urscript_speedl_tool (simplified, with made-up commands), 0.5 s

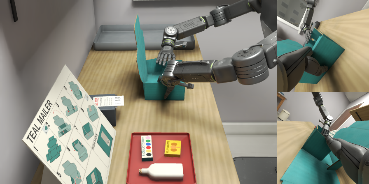R 119 695 1551, -9 89 -45, -19 -46 -87, 23, tips 42 89 60, 22 121 81, 3 129 86, -15 121 82, -33 101 75. L 91 695 1295, -24 96 17, -12 14 -98, 4, tips 13 -33 103, 18 -49 105, 4 -50 105, -10 -50 102, -23 -51 92. Camera 719, -1 46 89, 100 3 0

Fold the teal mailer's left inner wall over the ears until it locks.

right: speedl(in_tool([-0.008, -0.001, 0.006, 0.00, 0.00, 0.00]), a=5)
right: rq_move(171)
right: set_thumb([0.003, -0.003, 0.002])
right: set_index([0.000, 0.000, 0.000])
right: set_middle([0.000, 0.000, 0.000])
right: set_ring([0.000, 0.000, 0.000])
right: set_little([0.000, 0.000, 0.000])
left: speedl(in_tool([0.000, 0.000, 0.000, 0.00, 0.00, 0.00]), a=5)
left: rq_move(255)
left: set_thumb([0.000, 0.000, 0.000])
left: set_index([0.000, 0.000, 0.000])
left: set_middle([0.000, -0.002, -0.001])
left: set_ring([0.000, 0.000, 0.000])
left: set_little([0.000, 0.000, 0.000])
